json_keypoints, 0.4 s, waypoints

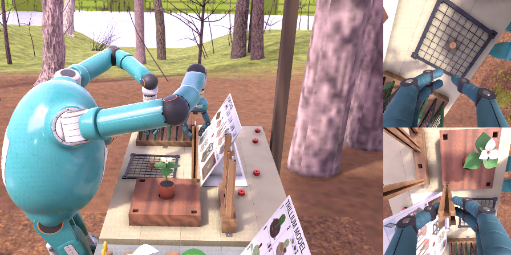R 474 -141 269, 0 -1 -100, -95 32 0, 18, tips 0 -18 145, 12 17 146, -12 17 146. L 377 179 145, -1 -1 -100, -100 -10 1, 15, tips 0 17 146, 12 -15 147, -12 -15 147. Base. Camera -59 -1603 974, 31 86 -40, 95 -33 2
{"right": {"points": [474.2, -140.5, 388.6, 492.1, -147.4, 268.7, 456.1, -135.4, 268.6], "thumb": [0.0, -17.9, 145.1], "index": [11.5, 17.0, 146.3], "middle": [-11.5, 17.1, 146.3]}, "left": {"points": [377.6, 180.3, 264.8, 359.7, 176.9, 145.0, 394.2, 180.3, 144.7], "thumb": [0.0, 16.6, 145.7], "index": [11.5, -15.3, 146.7], "middle": [-11.5, -15.0, 146.5]}, "base": [0.0, 0.0, 0.000]}

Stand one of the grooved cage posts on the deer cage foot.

{"right": {"points": [473.6, -140.2, 365.2, 484.3, -144.8, 245.2, 462.5, -137.6, 245.2], "thumb": [0.0, 5.4, 134.1], "index": [11.5, -0.9, 139.1], "middle": [-11.5, -0.9, 139.1]}, "left": {"points": [377.8, 180.2, 264.5, 359.5, 176.8, 144.7, 394.5, 180.2, 144.4], "thumb": [0.0, 16.9, 145.8], "index": [11.5, -15.9, 147.0], "middle": [-11.5, -15.8, 146.9]}}
